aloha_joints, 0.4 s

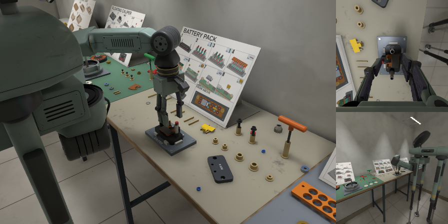R joints -81 107 65 136 59 93 30, 517 31 103, 0 -3 -100, -100 0 0, 51. Torso joints 586. Base. Camera 87 -585 572, 48 71 -52, 81 -59 -5
[-1.417, 1.873, 1.131, 2.371, 1.036, 1.617, 0.532, 0.43, 0.586, 0.000, 0.000, 0.000]

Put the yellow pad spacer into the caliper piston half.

[-1.232, 1.928, 1.205, 2.162, 1.062, 1.644, 0.440, 0.15, 0.586, 0.000, 0.000, 0.000]
